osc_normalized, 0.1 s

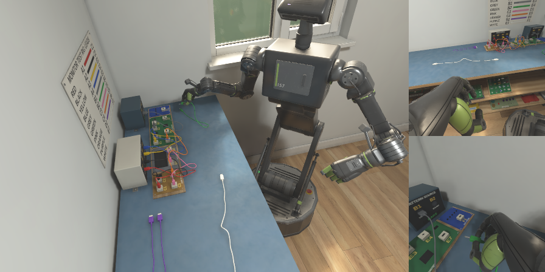R 182 -593 92, 45 -35 -82, -60 -80 1, 1, tips 18 35 107, 19 56 109, 7 45 63, -10 43 56, -22 41 51. L 360 260 137, -29 -42 -86, -82 57 0, 15, tips 17 -26 107, 17 -68 108, 7 -44 74, -10 -40 66, -21 -39 60. Base. Camera 1125 267 898, -61 -47 -65, -55 83 -9

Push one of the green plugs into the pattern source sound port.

[0.033, -0.148, 0.014, -0.005, -0.007, -0.035, 1.00, 0.000, 0.000, 0.000, 0.000, 0.000, 0.000, 0.000, 0.000, 0.000, 0.000, 0.000, 0.000, 0.000, 0.000, 0.000, 0.000, 0.000, 0.000, 0.000, 0.000, 0.000, 0.67, 0.000, 0.000, 0.000, 0.000, 0.000, 0.000, 0.000, 0.000, 0.000, 0.000, 0.000, 0.000, 0.000, 0.000, 0.000, 0.000, 0.000, 0.000]
